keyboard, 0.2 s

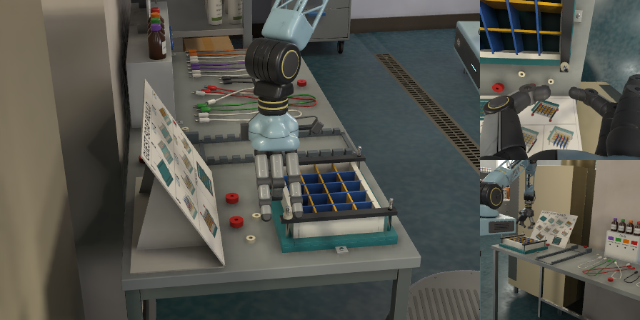R 56 726 1316, 0 100 -6, 10 -6 -99, 31, tips 0 -28 158, 30 122 159, 0 26 161, -30 120 161. Base. Camera 1736, -1 44 90, 100 2 0

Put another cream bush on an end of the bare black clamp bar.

> a26 f31 w10 e3 index 0 1 -1 ring 0 -2 2
